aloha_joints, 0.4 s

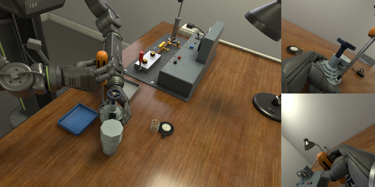R joints 85 70 -102 98 28 25 138, 567 -212 250, 6 99 -9, 100 -5 6, 23, tips 13 21 105, 20 57 105, 5 57 105, -8 34 55, -18 33 50. L joints 50 -3 -70 58 -1 -12 126, 601 -223 70, 8 -95 -31, -100 -8 0, 72, tips 12 1 104, 17 -87 105, 3 -78 106, -11 -77 103, -23 -77 90. Torso joints 638. Camera 840 -581 566, -29 69 -67, 87 49 12
[0.871, -0.051, -1.228, 1.008, -0.012, -0.212, 2.206, 0.89, 0.012, 0.001, 0.104, 0.017, -0.087, 0.105, 0.003, -0.078, 0.106, -0.011, -0.077, 0.103, -0.023, -0.077, 0.090, 1.481, 1.224, -1.782, 1.708, 0.489, 0.441, 2.412, 0.29, 0.013, 0.021, 0.105, 0.020, 0.057, 0.105, 0.005, 0.057, 0.105, -0.008, 0.034, 0.055, -0.018, 0.033, 0.050, 0.638]

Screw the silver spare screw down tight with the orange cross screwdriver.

[0.872, -0.050, -1.231, 1.008, -0.008, -0.212, 2.207, 0.70, 0.011, -0.019, 0.106, 0.016, -0.078, 0.107, 0.003, -0.065, 0.104, -0.010, -0.076, 0.103, -0.023, -0.077, 0.090, 1.583, 0.975, -1.933, 1.236, 0.226, 1.095, 2.688, 0.28, 0.013, 0.022, 0.104, 0.020, 0.057, 0.105, 0.005, 0.057, 0.105, -0.008, 0.034, 0.055, -0.018, 0.033, 0.049, 0.638]
